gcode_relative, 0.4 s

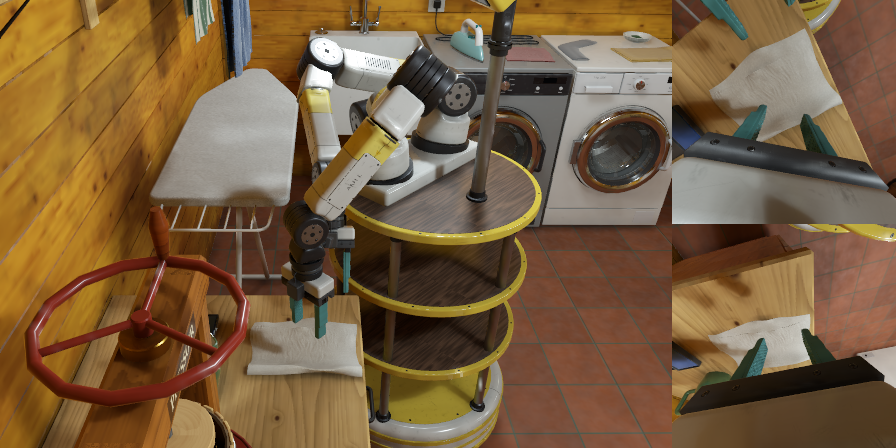R -41 451 93, -30 30 -90, -70 -71 0, 60. L -105 583 99, 2 -4 -100, -100 -2 -2, 59. Camera -846 1279 986, 59 -61 -53, -72 -70 1

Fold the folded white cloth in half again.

T1 G91 G1 X-34.0 Y14.1 Z-17.3 A0.0 B0.4 C0.0 S60.2
T2 G91 G1 X-53.2 Y-16.5 Z-19.0 A-1.2 B0.4 C27.9 S59.5
